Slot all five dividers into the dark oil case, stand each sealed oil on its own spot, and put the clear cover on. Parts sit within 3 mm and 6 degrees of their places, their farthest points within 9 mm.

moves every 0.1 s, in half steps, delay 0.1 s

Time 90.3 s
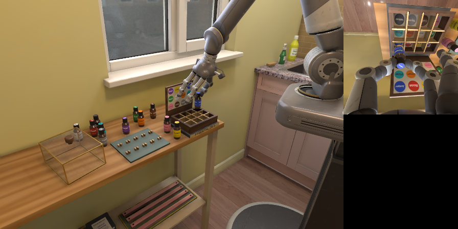C527 R531602505479597512423492437015t500479675i530595676m500517677r470595676e597461456

R501512502
R500524500
R499532498
R500538500
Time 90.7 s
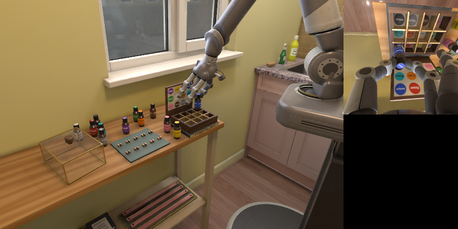C527 R531605505478597512423491437015t500479675i530595676m500517677r470595676e596462457

R501538502
R500528500
R500518500
hold
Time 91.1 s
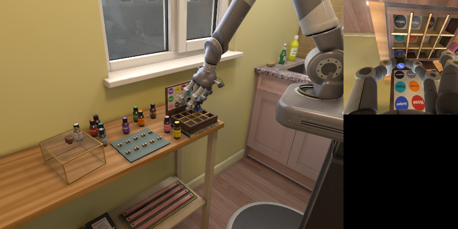C527 R531613505478597512423491437015t500479675i530595676m500517677r470595676e591465461

hold
hold
R500502500t500513495m500480492
Rt500505499m500493498
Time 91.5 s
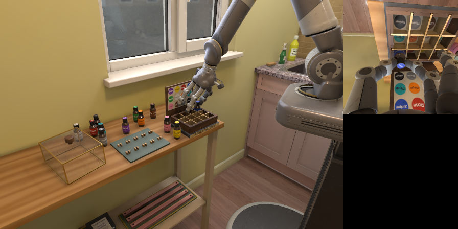C527 R531614505478597512423490437015t500479675i530595676m500517677r470595676e590465462

Rt500499500m500501500
Rt500498500m500502500
Rt500497500m500503500
Rt500497500
R500498500t500496500m500503500
